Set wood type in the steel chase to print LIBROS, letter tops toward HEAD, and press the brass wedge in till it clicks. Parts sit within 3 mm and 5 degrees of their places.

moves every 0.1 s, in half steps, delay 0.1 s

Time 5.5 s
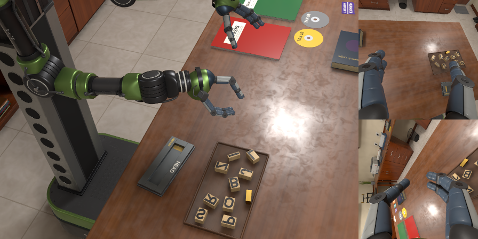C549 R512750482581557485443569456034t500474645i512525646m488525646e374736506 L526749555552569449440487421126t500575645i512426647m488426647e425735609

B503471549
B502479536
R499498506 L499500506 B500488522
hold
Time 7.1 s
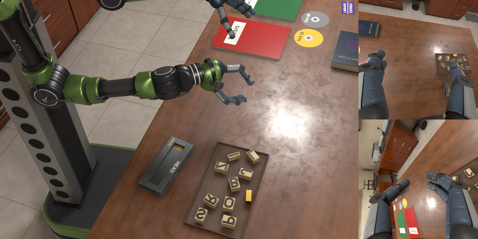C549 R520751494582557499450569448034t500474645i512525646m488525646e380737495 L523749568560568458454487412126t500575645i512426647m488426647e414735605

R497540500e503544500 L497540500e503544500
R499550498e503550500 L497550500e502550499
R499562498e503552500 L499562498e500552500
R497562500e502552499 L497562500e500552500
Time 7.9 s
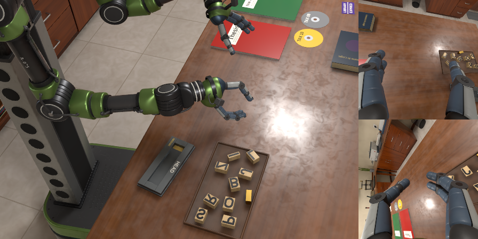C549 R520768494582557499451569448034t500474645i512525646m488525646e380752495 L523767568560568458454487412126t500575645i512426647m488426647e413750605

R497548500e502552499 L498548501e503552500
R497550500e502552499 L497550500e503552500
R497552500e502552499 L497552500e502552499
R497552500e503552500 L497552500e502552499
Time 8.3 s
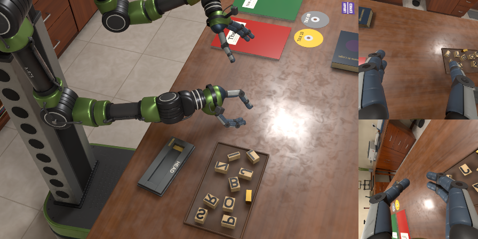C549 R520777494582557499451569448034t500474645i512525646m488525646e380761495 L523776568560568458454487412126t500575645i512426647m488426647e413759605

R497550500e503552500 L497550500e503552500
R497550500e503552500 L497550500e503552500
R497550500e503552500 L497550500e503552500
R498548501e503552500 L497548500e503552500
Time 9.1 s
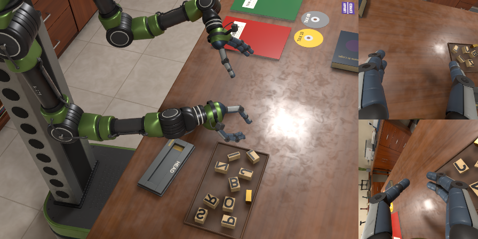C549 R520795494582557499450569448034t500474645i512525646m488525646e380779495 L523793568560568458454487412126t500575645i512426647m488426647e414777605

R499516498 L497516500
hold
hold
R510506500499500506500
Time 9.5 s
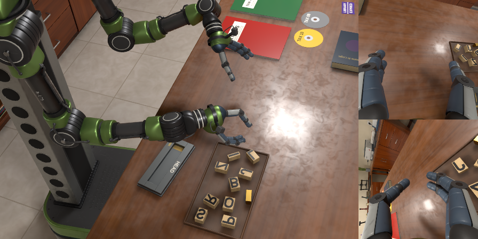C549 R520798494582557499451569448034t500474645i512525646m488525646e380784495 L523796568560568458454487412126t500575645i512426647m488426647e414783605

R524512500496500515500
R540520501496498528500
R546530502496496545500
R542542499498494568500
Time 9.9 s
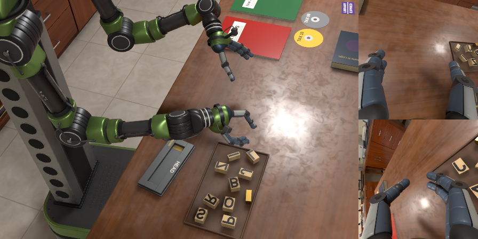C549 R524800494578563498446565446034t500474645i512525646m488525646e385784495 L523796568560568458454487412126t500575645i512426647m488426647e414782605

R532556499501496586500
R519570496503502592500
R509580499502506588500
R500574500500508572500
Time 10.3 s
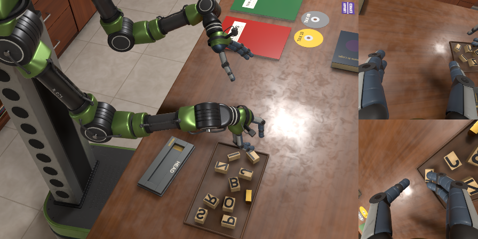C549 R530812494537593500422531445034t500474645i512525646m488525646e407777493 L523797568560569458454487412126t500575645i512426647m488426647e414782605

R494560502499506553500
R491536501500504530500
hold
hold
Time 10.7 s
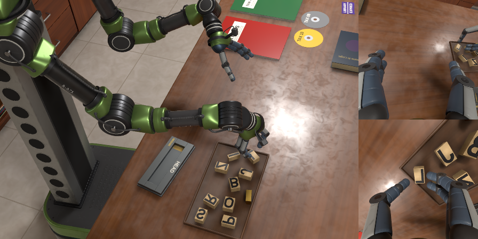C549 R529822494507600499415506448034t500474645i512525646m488525646e423768492 L523797568560569458454487412126t500575645i512426647m488426647e414783605

hold
R500498500
R500502500501500502500
R501512502500500507500
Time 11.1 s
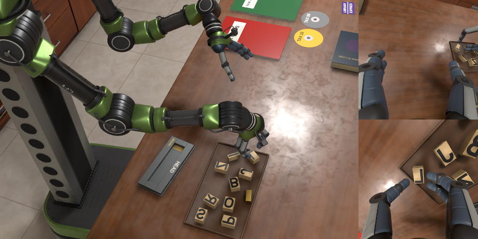C549 R529822494507600500415506448034t500474645i512525646m488525646e423768492 L523797568560568458454487412126t500575645i512426647m488426647e414783605

R501524502501500514500
R501530502
R500532500
R497526500
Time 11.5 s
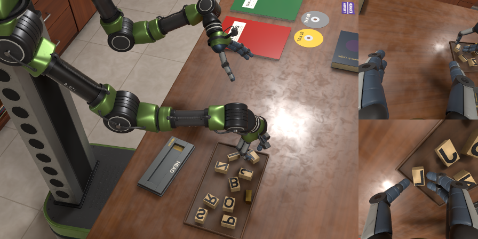C549 R529827494500600500414500448034t500474645i512525646m488525646e427765492 L523797568560568458454487412126t500575645i512426647m488426647e414783605

R497518500t500504500i500497500m500497500
R497510500500500500500i500496500m500496500
Rt500505500i500496500m500496500
Rt500501500i500500501m500500501
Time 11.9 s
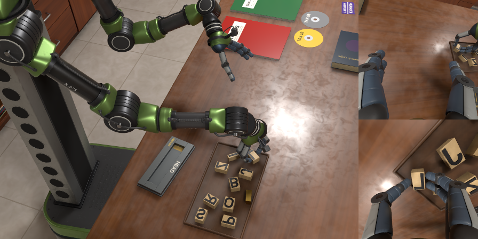C549 R529830494500600500414500448028t500477645i512522646m488522646e428765492 L523797568560568458454487412126t500575645i512426647m488426647e414783605

R499498498t500507498i500495499m500495499
Rt500501500i500497500m500497500
Rt500505499i500495499m500495499
Rt500510497i500492498m500492498
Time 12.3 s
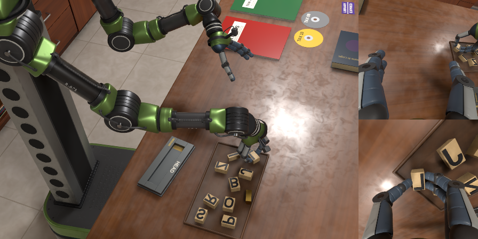C549 R529830494500600500414500448023t500480645i512520646m488520646e428764492 L523797568560568458454487412126t500575645i512426647m488426647e414783605

R497494500t500511496i500492497m500492497
R497478500t500510497m500492498
R494460499500498497500t500508498i500494498m500494498
R474450494500494490500t500507498
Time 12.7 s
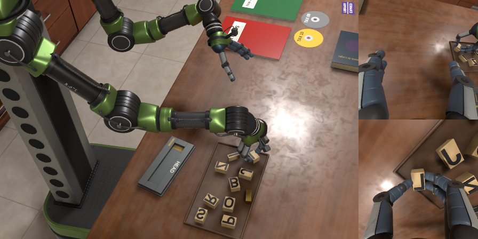C549 R529829494500600500414500448021t500481645i512520646m488520646e428765492 L523797568560568458454487412126t500575645i512426647m488426647e414783605

R442450488499490481500t500506498
R398458478497484468500t500505498i500495499m500495499
R362464469492478459500t500505499i500496499m500496499
R337472463489474458500
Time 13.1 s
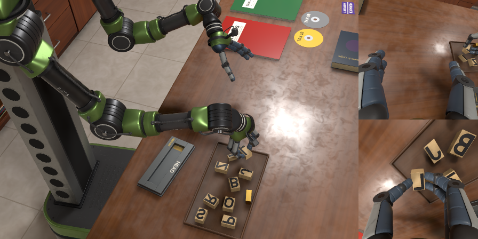C549 R519820492513599499419510443022t500481645i512520646m488520646e415773492 L523797568560569458454487412126t500575645i512426647m488426647e414783605

R326478461487472465500
R325486459486472478500t500505499i500496499
R326494461486472491500t500504499i500497499m500497499
R327502460485472506500t500503499i500498500
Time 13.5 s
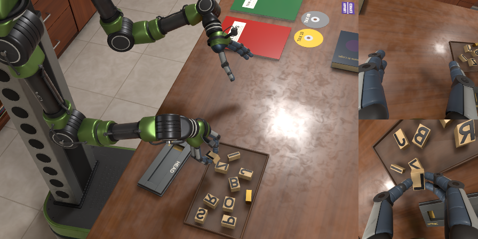C549 R490817485533594495432520429022t500480645i512520646m488520647e380784494 L523796568560568458454487412126t500575645i512426647m488426647e414783605

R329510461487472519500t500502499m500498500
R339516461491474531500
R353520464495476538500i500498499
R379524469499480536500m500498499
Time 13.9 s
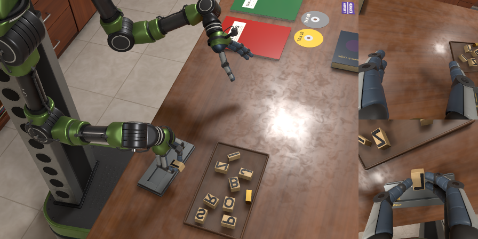C549 R461818479524597493443508418023t500480645i512520647m488520647e361784500 L523797568560568458454487412126t500575645i512426647m488426647e414782605

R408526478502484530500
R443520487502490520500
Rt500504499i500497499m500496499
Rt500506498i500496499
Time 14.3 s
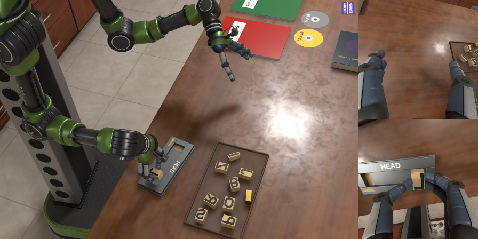C549 R446822476509600496450501414022t500481645i512520646m488520646e358784503 L523797568560568458454487412126t500575645i512426647m488426647e414782605

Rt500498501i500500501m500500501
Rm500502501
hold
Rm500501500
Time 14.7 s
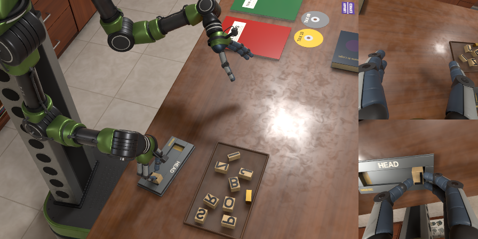C549 R446822475508600496450500413021t500480645i512519647m488519647e358784503 L523797568560568458454487412126t500575645i512426647m488426647e414782605

R496500501498500497500t500493500i500506500m500506500
R492504503493500487500
R489508505488500479500
R487512507484500475500
R490514507486500478500
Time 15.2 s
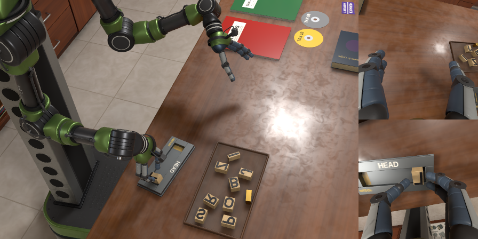C549 R445823476511599494450500413032t500475646i512524647m488524647e354783505 L523797568560569458454487412126t500575645i512426647m488426647e414782605

R495520504492500486500
R502524499
R505524496
R503518498
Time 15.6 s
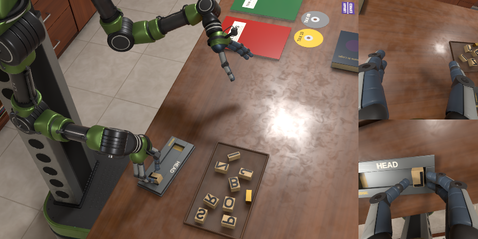C549 R444826476523597487450500413034t500474645i512525647m488525647e347782508 L523797568560568458454487412126t500575645i512426647m488426647e414782605

hold
hold
R497500500t500503500i500496500m500496500
Rt500505500i500494500m500495500
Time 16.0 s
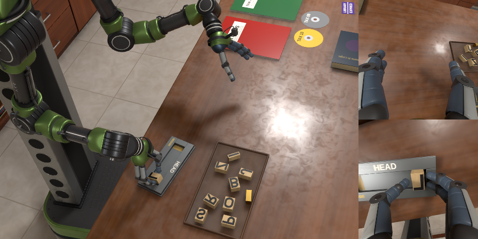C549 R445828476523596487450500413034t500474645i512525647m488525647e347782508 L523797568560568458454487412126t500575645i512426647m488426647e414782605

Rt500505500m500495500
Rt500503499i500497499m500498499
Rt500508497i500493498m500493498
R500496500501500502500
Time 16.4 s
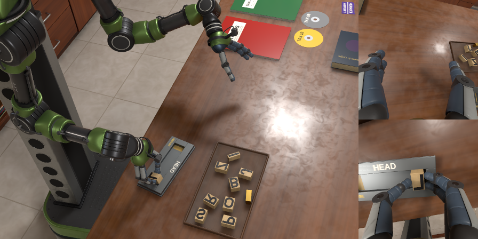C549 R445828476523597487450500413025t500478645i512520647m488521647e347782508 L523797568560568458454487412126t500575645i512426647m488426647e414782605

R502490499504500505500t500507498
R503484498507500513500i500494498
R504480495510500517500
R504480495512500523500
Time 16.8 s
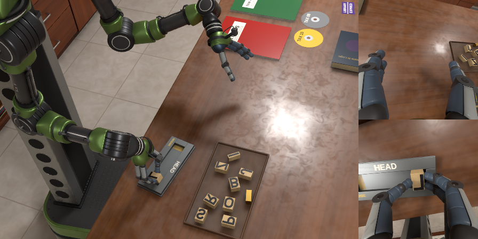C549 R445827476520597488450500413022t500480644i512519646m488519646e350782507 L523797568560568458454487412126t500575645i512426647m488426647e414782605

R505480494513500525500
R503484498511500519500
R502490499
hold
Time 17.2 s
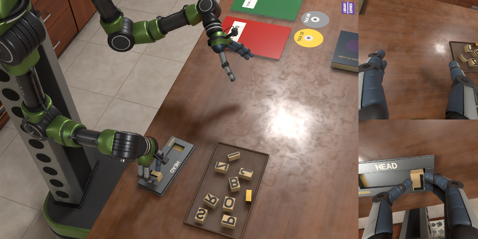C549 R446824475507600496450500413022t500480644i512519646m488519646e359784503 L523797568560569458454487412126t500575645i512426647m488426647e414782605

hold
R497502500500502503500t500504499i500496499m500496499
R497506500498504504500t500502500i500498500m500499500
R498510501t500499500i500501500m500501500
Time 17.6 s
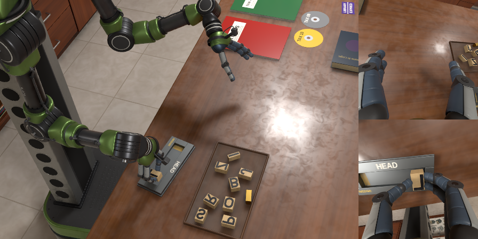C549 R446824475505600497450500413022t500480645i512519646m488519646e360784502 L523797568560568458454487412126t500575645i512426647m488426647e414782605

R498514501t500498500i500502500m500502500
R498512501t500497500i500503500m500503500
R497510500t500496500i500504500m500504500
R496504501t500496500i500506500m500505500
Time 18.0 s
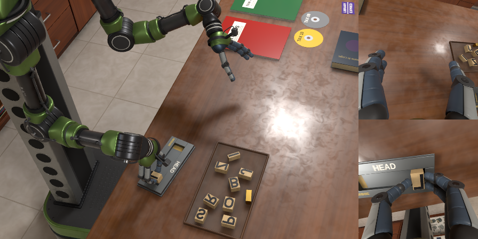C549 R446826475503600496449498414026t500477645i512521647m488521646e359784502 L523797568560569458454487412126t500575645i512426647m488426647e414782605

R494502502t500496500m500504500
R497504502501500504500m500503500
R500508500504500509500
R502510496507500513500i500501500
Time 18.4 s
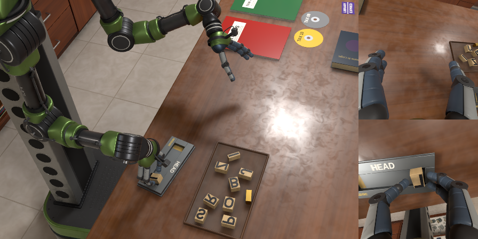C549 R445827475503600496449498414036t500473645i512526647m488526646e359784502 L523797568560568458454487412126t500575645i512426647m488426647e414782605

R503510493507500513500
R500506490
R497504492
R495500494
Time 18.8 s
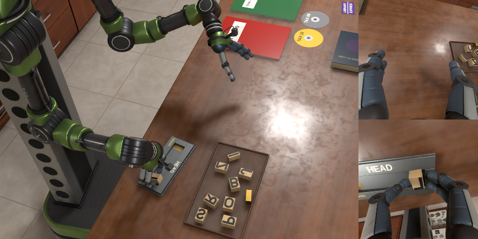C549 R446829474496600499449498414037t500472645i512527647m488527646e363785500 L523797568560569458454487412126t500575645i512426647m488426647e414782605

hold
hold
hold
R497498502495496489500t500502501i500498500m500498501
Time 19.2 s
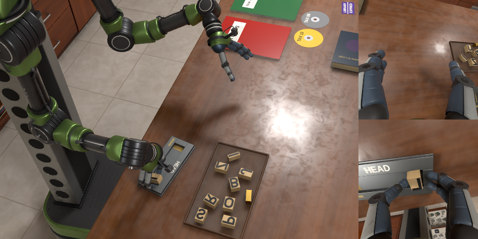C549 R445829474496600500449498414038t500472645i512527647m488527646e363785500 L523797568560568458454487412126t500575645i512426647m488426647e414782605

R495496506491494477500t500504499i500496499m500497499
R491494509487492468500t500502500i500498500m500499500
R491494509485490466500
R491496509485490469500t500499501
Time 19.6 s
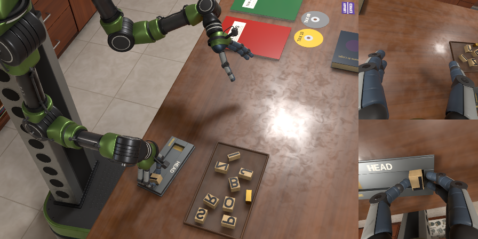C549 R445829474509599494452499413033t500475645i512525646m488525646e358784503 L523797568560568458454487412126t500575645i512426647m488426647e414782605

R495500506486492471500
R495502504490494480500
hold
hold
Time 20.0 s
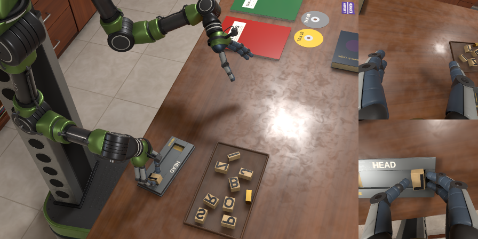C549 R445828475524596487456499410034t500474646i512525647m488525646e349782508 L523797568560568458454487412126t500575645i512426647m488426647e414782605

Rt500505500i500496500m500496500
Ri500495500
Rt500505500i500495500m500495500
Rt500503499i500498499m500498500
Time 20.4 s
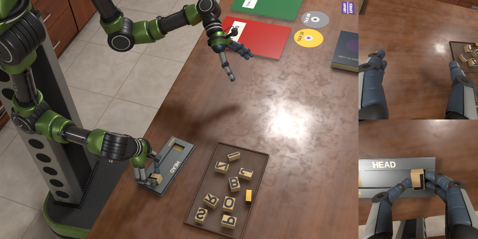C549 R445828475525596487456499410027t500478646i512521647m488522646e348782509 L523797568560569458454487412126t500575645i512426647m488426647e414782605

R498498501501502502500t500509497i500494498m500494498
R501494502504508505500t500507498i500495499m500496499
R503488500508514511500i500495499m500496499
R504484499510512517500i500494499m500495499
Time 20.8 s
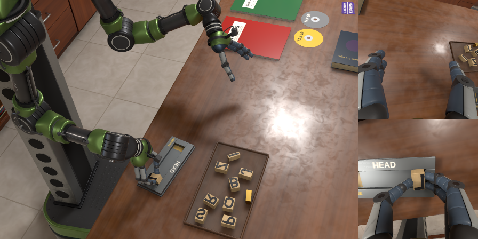C549 R445828475523597488454499411022t500481645i512520646m488520646e348782508 L523797568560568458454487412126t500575645i512426647m488426647e414782605

R506482498512508521500
R506480498513502525500i500495499m500496499
R505480496513500525500t500504499i500496499
R503484498509500519500t500503499m500498500
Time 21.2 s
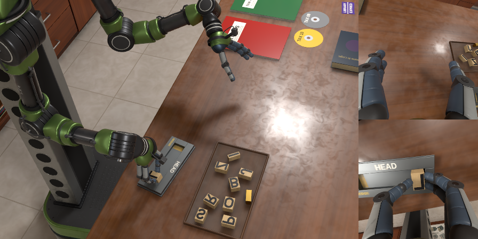C549 R446825475510599494450500413022t500481645i512520647m488520646e355784504 L523797568560568458454487412126t500575645i512426647m488426647e414782605

Ri500497499
R497498500502500503500t500503499
Rt500502499
Rm500498499
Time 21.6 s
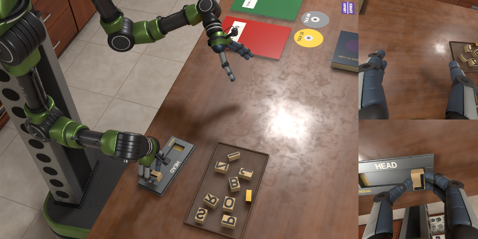C549 R446824475503600497450499413023t500480645i512520647m488520647e360784502 L523797568560568458454487412126t500575645i512426647m488426647e414782605

hold
R500500503498502501500t500503499
R501504504497502502500t500504499m500498499
R501508504t500505499i500496499m500497499
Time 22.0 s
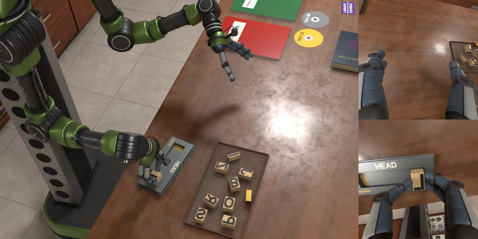C549 R446824475503600498450499414023t500480645i512520647m488520646e360784502 L523797568560569458454487412126t500575645i512426647m488426647e414782605

R500514503
R498512501
R497510500
R496506501
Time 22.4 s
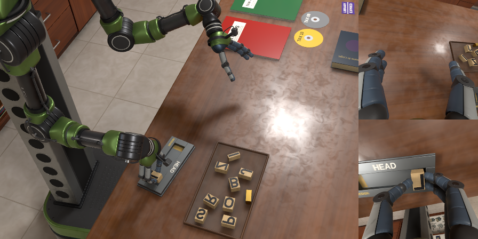C549 R446826475502600496449498414022t500480645i512520647m488520646e360784501 L523797568560568458454487412126t500575645i512426647m488426647e414782605

Rt500504499
R497504502501500504500
R500506500503500508500
R502510496505500511500t500503499
